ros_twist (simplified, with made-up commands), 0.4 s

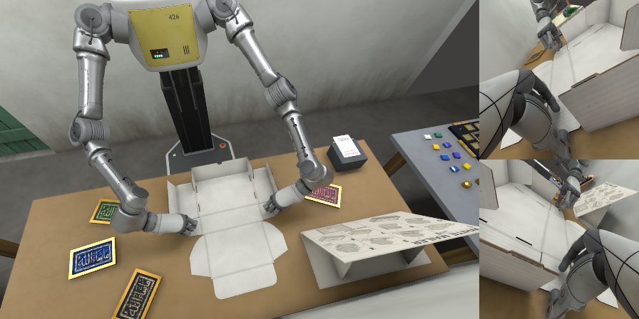R 733 -81 10, 4 21 -98, 22 95 21, 18, tips 16 26 123, 18 74 123, 7 47 80, -11 44 72. L 738 270 11, 4 -20 -98, -19 96 -21, 18, tips 16 -26 123, 18 -74 124, 7 -47 80, -11 -44 72. Base. Camera 1035 53 877, -53 14 -83, 25 97 0

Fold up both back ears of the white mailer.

right_twist: {linear: {x: -0.003, y: 0.016, z: 0.053}, angular: {x: 0.00, y: 0.00, z: 0.00}}
right_gripper: {position: 0.006}
right_thumb: {thumb_x: 0.000, thumb_y: 0.000, thumb_z: 0.000}
right_index: {index_x: 0.000, index_y: 0.000, index_z: 0.000}
right_middle: {middle_x: 0.000, middle_y: 0.000, middle_z: 0.000}
right_ring: {ring_x: 0.000, ring_y: 0.000, ring_z: 0.000}
left_twist: {linear: {x: -0.002, y: -0.017, z: 0.051}, angular: {x: 0.00, y: 0.00, z: 0.00}}
left_gripper: {position: 0.005}
left_thumb: {thumb_x: 0.001, thumb_y: -0.003, thumb_z: 0.000}
left_index: {index_x: 0.000, index_y: 0.000, index_z: 0.000}
left_middle: {middle_x: 0.000, middle_y: 0.000, middle_z: 0.000}
left_ring: {ring_x: 0.000, ring_y: 0.000, ring_z: 0.000}
cmd_vel: {linear: {x: 0.000, y: 0.000}, angular: {z: 0.000}}
